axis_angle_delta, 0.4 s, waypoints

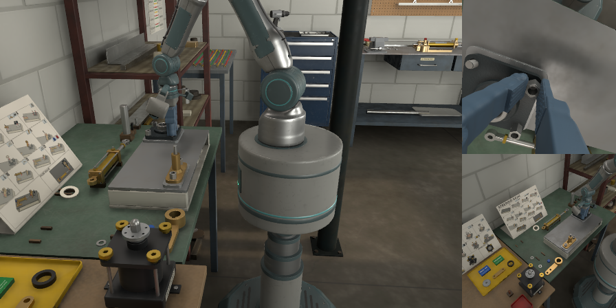R 428 -99 931, -1 0 -100, -9 100 1, 18. Base. Camera 68 1198 1441, 10 -91 -41, -99 -11 0

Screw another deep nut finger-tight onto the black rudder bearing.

position: 0.7 -0.3 0.1; rotation: -0.02 0.00 -1.00 54.3; gripper: 0.0
base: 0.0 0.0 0.0
